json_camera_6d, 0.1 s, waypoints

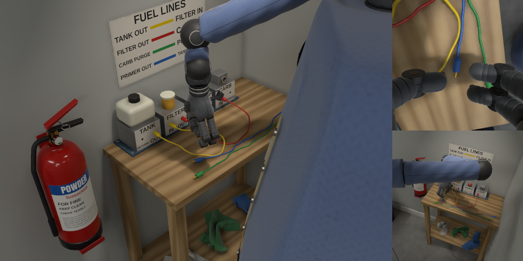R 17 29 1400, 5 82 57, 43 50 -75, 24, tips 0 -24 158, 15 22 160, -15 23 160. Base. Camera 919, -4 -82 -57
{"arm": {"position": [0.017, 0.029, 1.400], "rotation": [0.900, -0.284, 0.331, 0.434, 0.502, -0.748], "gripper": 0.024, "thumb": [0.000, -0.024, 0.158], "index": [0.015, 0.022, 0.160], "middle": [-0.015, 0.023, 0.160]}, "base": [0.000, 0.000, 0.000]}

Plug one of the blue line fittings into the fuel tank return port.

{"arm": {"position": [0.018, 0.075, 1.431], "rotation": [0.948, -0.216, 0.234, 0.316, 0.534, -0.785], "gripper": 0.025, "thumb": [0.000, -0.024, 0.158], "index": [0.015, 0.023, 0.160], "middle": [-0.015, 0.023, 0.160]}, "base": [0.000, 0.000, 0.000]}
